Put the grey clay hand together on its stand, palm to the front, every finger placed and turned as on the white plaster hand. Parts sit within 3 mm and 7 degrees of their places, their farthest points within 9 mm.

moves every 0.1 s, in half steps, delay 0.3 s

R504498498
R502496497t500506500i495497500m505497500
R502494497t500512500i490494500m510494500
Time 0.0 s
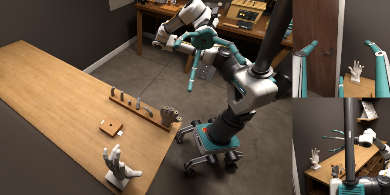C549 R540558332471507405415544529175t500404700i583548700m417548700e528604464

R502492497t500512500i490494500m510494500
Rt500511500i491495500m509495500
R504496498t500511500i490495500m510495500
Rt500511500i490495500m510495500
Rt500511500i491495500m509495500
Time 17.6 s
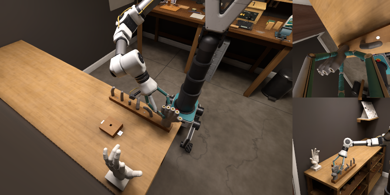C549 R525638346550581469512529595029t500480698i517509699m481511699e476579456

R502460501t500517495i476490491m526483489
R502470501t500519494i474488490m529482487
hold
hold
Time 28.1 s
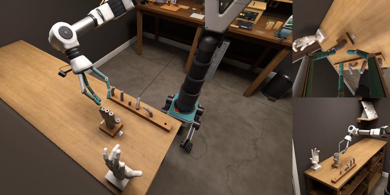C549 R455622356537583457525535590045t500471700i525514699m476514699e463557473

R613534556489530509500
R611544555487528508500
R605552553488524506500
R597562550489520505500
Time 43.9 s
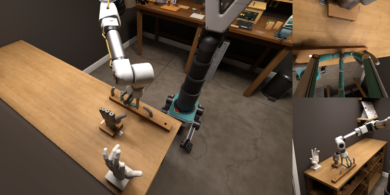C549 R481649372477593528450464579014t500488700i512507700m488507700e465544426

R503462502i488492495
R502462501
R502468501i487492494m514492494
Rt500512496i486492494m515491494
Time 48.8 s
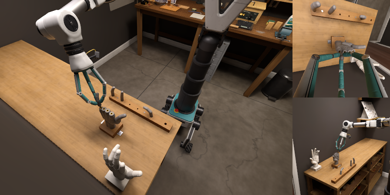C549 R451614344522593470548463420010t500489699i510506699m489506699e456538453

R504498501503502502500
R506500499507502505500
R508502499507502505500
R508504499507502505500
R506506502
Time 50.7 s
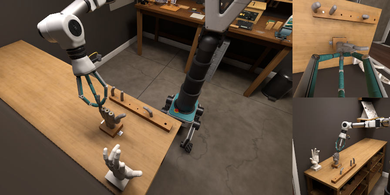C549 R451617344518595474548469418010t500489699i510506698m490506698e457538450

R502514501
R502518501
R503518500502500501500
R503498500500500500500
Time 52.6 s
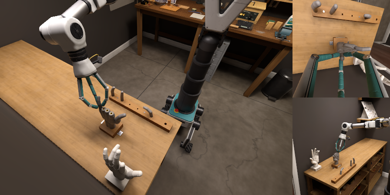C549 R451619344517595474548469418019t500486699i514509699m486507699e457539450

R501484506
R501470513m498502500
R499452522
R502442528499494502500i501500500
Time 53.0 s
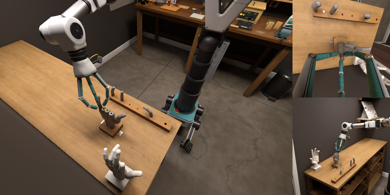C549 R451619345517595474548469418029t500479699i518511699m482510700e457539450

R508440537496482502500
R518452537492466501500
R527468534486448502500
R536486528480434503500
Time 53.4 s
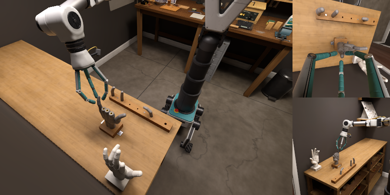C549 R451610349517595474551469420032t500478700i519511700m481511699e456535455

R541500522477426505500
R540508516475424507500
R540514513474424506500
R540520509471426506500
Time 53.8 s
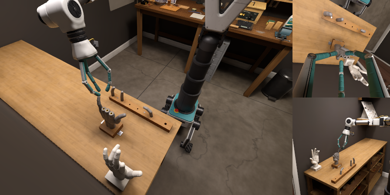C549 R455606353524593472572464440032t500478700i520511700m481511699e455534460

R540524509468428507500
R541526507467428508500
R541528507464428509500
R543532506464428509500
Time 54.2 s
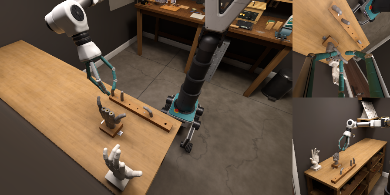C549 R463610355534589470591461489032t500478700i520511700m481511699e456537465

R544536504461430509500
R544538504459430510500
R545540505459432510500
R545542505456434510500
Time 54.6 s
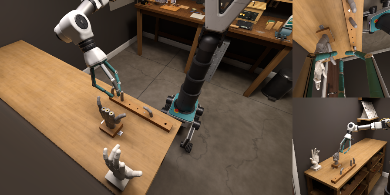C549 R470615356543584468588468535032t500478700i520511700m481511699e457541466

R548544505453434511500
R550546506453436511500
R550548506452438512500
R551550507452440512500e515538503
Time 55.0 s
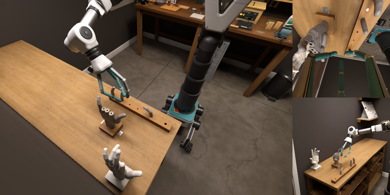C549 R477621357551579467571483568032t500478700i520511700m481511699e458546467

R555556510450442511500e516540502
R556558511453448511500
R561564514460456508500
R565558509470468508500
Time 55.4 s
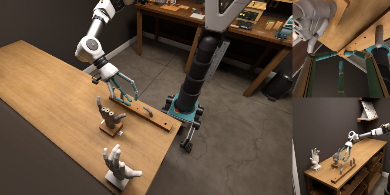C549 R487631358560572465537513592032t500478700i520511700m481511699e461554468

R566550500482482504500
R563536488490492503500
R556524481
R544514480
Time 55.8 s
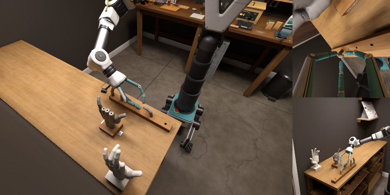C549 R496640359564568465518532593032t500478700i520511700m481511699e463559468

R532506486
R519502491
hold
R506498499
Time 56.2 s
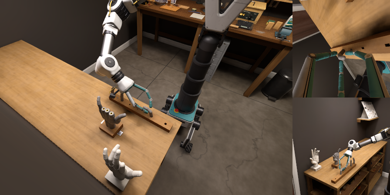C549 R505644356564568464516534593032t500478700i520511700m481511699e466564466

hold
hold
hold
Rt500506500i495497500m504498500
hold
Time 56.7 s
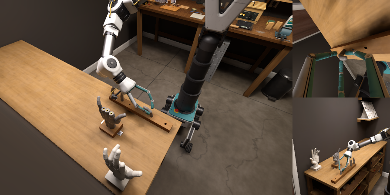C549 R506645356564568464516534593032t500478700i520511700m481511699e466564465

Rt500506500i495497500m504498500
Rt500506500i495497500m504497500
Rt500506500i495497500m504497500
Rt500506500i495497500m504498500
Rt500501500i495497500m499500500
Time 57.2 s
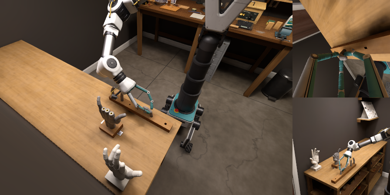C549 R506645356564568464516534593021t500484700i514508700m485509699e466564465

Rt500504498i495498498m504497498
Rt500510496i488493495m512492495
Rt500514495i486492493m517490494
R503494502t500512496m516491494
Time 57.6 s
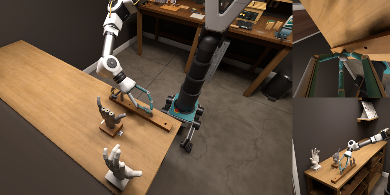C549 R506645356564568464516534593014t500488700i510506700m486508700e466564465

R502488501i486492494
R502476501
R502464501m515490494
R502460501
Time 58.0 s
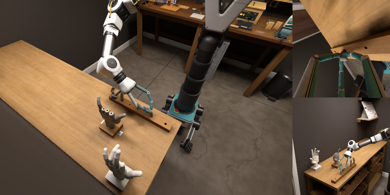C549 R507644356564568464516534593011t500490699i509505699m488508699e466564465

R503464500
R503474500
hold
hold
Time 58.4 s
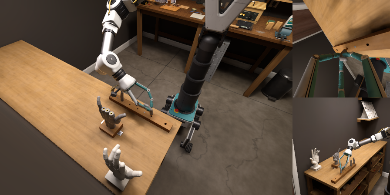C549 R506639356564568464516534593011t500490699i509505699m487508699e465562466

hold
hold
R500488500502504501500
R493478500505510503500
R482460497511526508500
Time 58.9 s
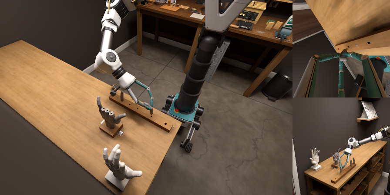C549 R506637356564568464516534593011t500490699i509505699m487508699e464561467

R469446495518540513500
R457434491521554515500
R448430490521562515500t500512496i485492494m516489494
R441430490518566513500
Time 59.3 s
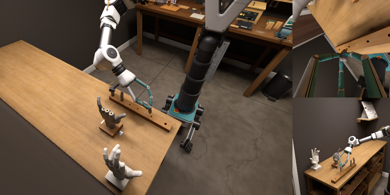C549 R503632355557572461526530592011t500490699i509505699m487508699e462556469

R438432487513570512500t500514495i483491492m518488492
R436434486509572511500t500515494i481490491m520487491
R436434486505572511500t500516494i480489491m522487491
R434438485499572509500i481489491m522487490
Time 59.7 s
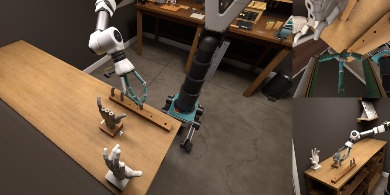C549 R492622352534581452556524579011t500490699i509506699m487507699e458544473

R432440486494574508500m522488490
R432444486489574505500
R432446486485574504500
R434454485480572503500
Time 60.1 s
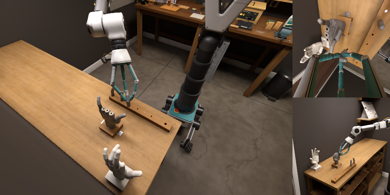C549 R480613349510583445580526554011t500490699i508506699m487507699e457538475

R439462486475566504500
R448476487476554503500
R463492490480540500500t499510497i488492495m516491494
R476508495487524501500t499510497
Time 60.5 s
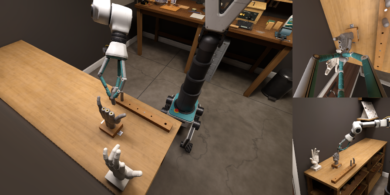C549 R466605346483577439594531514011t500490699i508506699m487507699e456535476

R490518497494512501500t499510497
R497518500t499511496
R502514501
hold
